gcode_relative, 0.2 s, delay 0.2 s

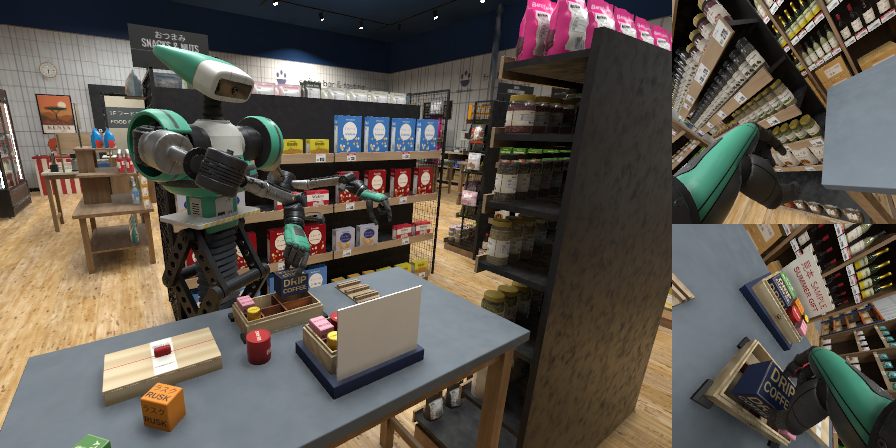R 343 -61 121, -19 -33 -93, 86 -52 0, 32, tips 15 14 124, 15 79 125, 6 45 63, -10 43 56, -22 42 51. L 445 416 186, 35 0 -94, -94 2 -35, 27, tips 15 -18 125, 15 -76 126, 6 -43 74, -10 -40 66, -21 -39 59. Base. Camera 892 -828 518, -45 85 -26, 88 47 1

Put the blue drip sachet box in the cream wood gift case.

T1 G91 G1 X-0.1 Y0.2 Z-16.5 A0.0 B0.0 C0.0 S17.0
T2 G91 G1 X0.0 Y0.0 Z0.0 A0.0 B0.0 C0.0 S27.3
